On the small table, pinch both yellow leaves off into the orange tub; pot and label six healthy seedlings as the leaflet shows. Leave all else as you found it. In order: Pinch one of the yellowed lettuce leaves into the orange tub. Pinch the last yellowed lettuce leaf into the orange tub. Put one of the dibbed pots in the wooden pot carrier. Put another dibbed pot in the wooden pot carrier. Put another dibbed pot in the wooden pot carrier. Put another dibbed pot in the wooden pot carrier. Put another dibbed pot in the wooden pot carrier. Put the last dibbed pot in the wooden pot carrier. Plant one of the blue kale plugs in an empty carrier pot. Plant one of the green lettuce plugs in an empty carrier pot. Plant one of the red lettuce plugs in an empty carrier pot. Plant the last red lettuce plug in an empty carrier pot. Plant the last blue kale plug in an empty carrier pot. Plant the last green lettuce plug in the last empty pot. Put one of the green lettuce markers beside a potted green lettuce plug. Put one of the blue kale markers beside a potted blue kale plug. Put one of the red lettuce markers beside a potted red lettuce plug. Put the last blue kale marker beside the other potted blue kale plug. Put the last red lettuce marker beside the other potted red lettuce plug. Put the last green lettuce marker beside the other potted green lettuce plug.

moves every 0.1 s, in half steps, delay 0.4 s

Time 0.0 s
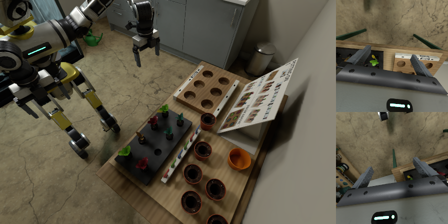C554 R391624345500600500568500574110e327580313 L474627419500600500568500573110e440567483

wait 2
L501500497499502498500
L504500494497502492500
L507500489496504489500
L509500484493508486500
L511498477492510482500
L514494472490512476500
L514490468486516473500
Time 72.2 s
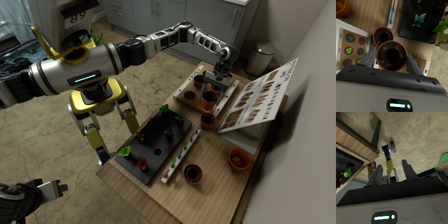C554 R407648277486594531409500458054e349581285 L547655383476590465418500558075e515612458

L501508502
L500500500
hold
hold
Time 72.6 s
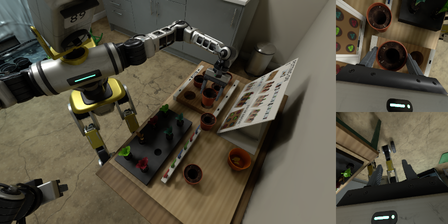C554 R407648277486594531409500458054e349581285 L549662392476591465418500558075e512613462

L502510499
L503522497
L502532499
L500536500
L501534502
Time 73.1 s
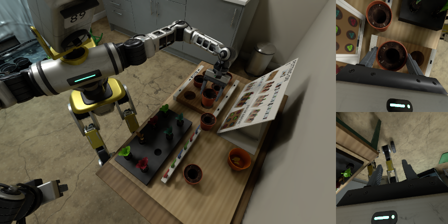C554 R407648277486594531409500458054e349581285 L549663392476591465418500558075e512613462

L501528502
L500514500
L500504500500500500515
hold
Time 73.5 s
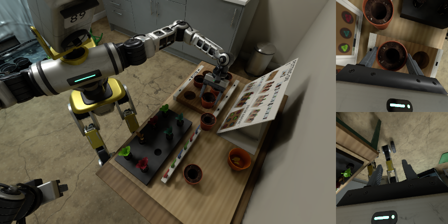C554 R407648277486594531409500458054e349581285 L550670391476591465418500558075e513613461

hold
hold
hold
hold
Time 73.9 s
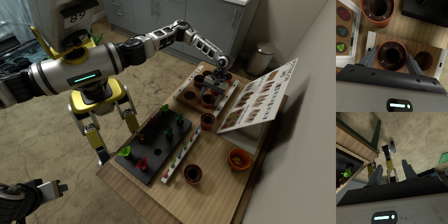C554 R407648277486594531409500458054e349581285 L550672391476591465418500558090e513613461

L500490503
L504476507
L509460511e497506503
L510448510
L507442486
L500446456
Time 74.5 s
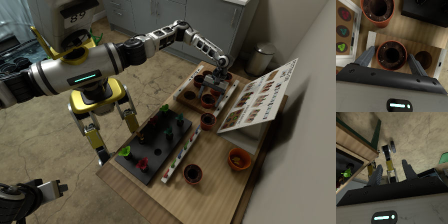C554 R407648277486594531409500458054e349581285 L550670392476591465418500558090e512612461

L494464424
L488484404503500500500
L483504398
L482520406
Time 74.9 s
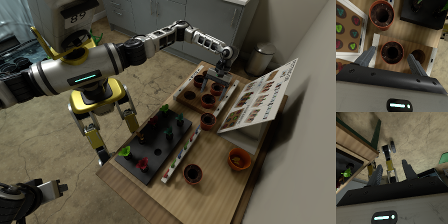C554 R407648277486594531409500458054e349582285 L551658389476591465418500558090e514612459

L483532436
L488534466
L493522488
hold
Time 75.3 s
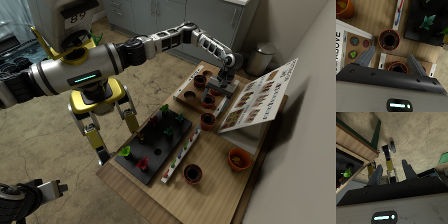C554 R407648277486594531409500458054e349582285 L548658368475591467418499558090e524609448

hold
hold
hold
L499512498497500500500
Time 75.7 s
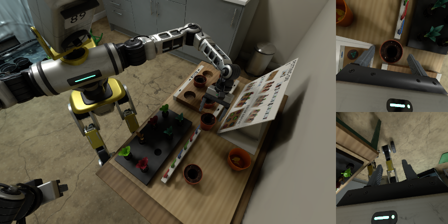C554 R407648277486594531409500458054e349582285 L547663363476591467418499558090e526609445

L497526497
L495538494
L492542491
L494538489
L495530491
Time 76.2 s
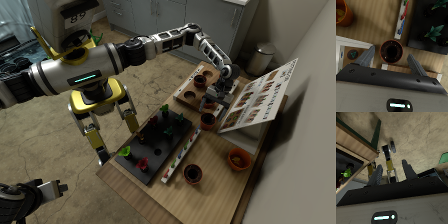C554 R407648277486594531409500458054e349582285 L547665363476591465418500558090e526609445

L497516497
hold
L500500500
L500500500500500500482
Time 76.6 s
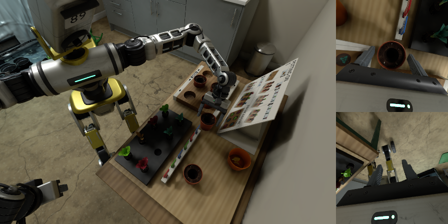C554 R407648277486594531409500458054e349582285 L545673361476591465418500558090e527609443

hold
hold
hold
hold
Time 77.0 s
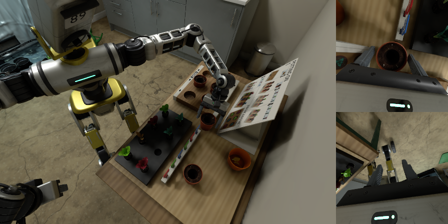C554 R407648277486594531409500458054e349582285 L545674361476591465418500558090e527609443

L500500500500500500496
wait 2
L500478500
L500454503
L493430519500502500500
L483418540500506500500e475510539
L478416558500508500500e469516544
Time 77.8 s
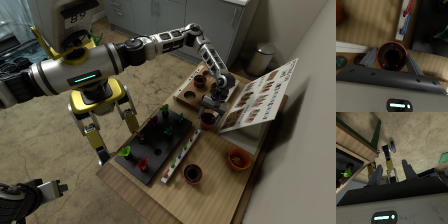C554 R407648277486594531409500458054e349582285 L545673361476591465418500558075e527609443

L473422571500512500500
L466444588500516503500
L461470600501520502500
L459494604501522502500e436524561
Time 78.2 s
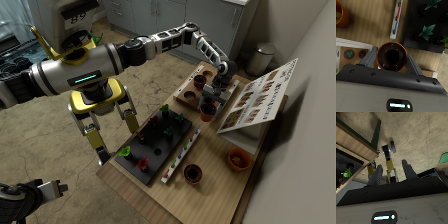C554 R407648277486594531409500458054e348582285 L542656369475591466420501560075e522610451

L459516604501520502500e429528556
L464538597501516502500
L469554585501512502500
L478556555500508500500
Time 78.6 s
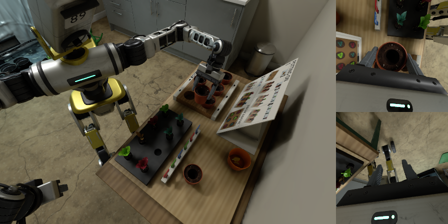C554 R407648277486594531409500458054e349582285 L534648389471591470429501570075e510614464

L489548525
L498528507
hold
L500500500
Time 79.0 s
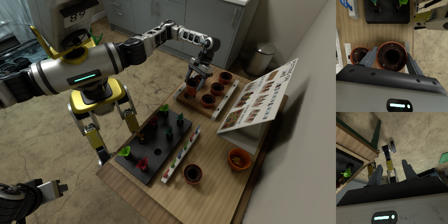C554 R407648277486594531409500458054e349581285 L527658406468590472436501577075e495618473

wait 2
L500510500501500502500e502508499
L500522500
L500532500
L500536500
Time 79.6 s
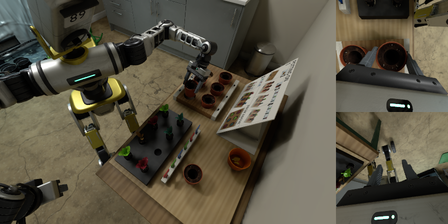C554 R407648277486594531409500458054e349581285 L526662407468591473436500577075e494618473

L500534500
L500528500
L500516500
L500504500500500500515
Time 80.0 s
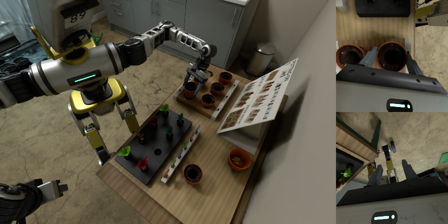C554 R407648277486594531409500458054e349581285 L526668407467591473436499577075e494619473

hold
hold
hold
hold
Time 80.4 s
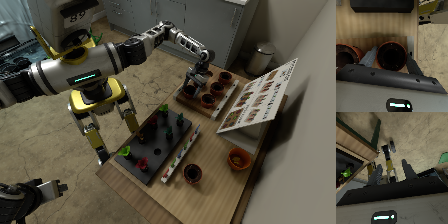C554 R407648277486594531409500458054e349581285 L526672407467591473436500577075e494619473

hold
L503490503
L507476505e498504501
L510460510e500502500
L515450508e504496499
L511456485500496500500e518496490
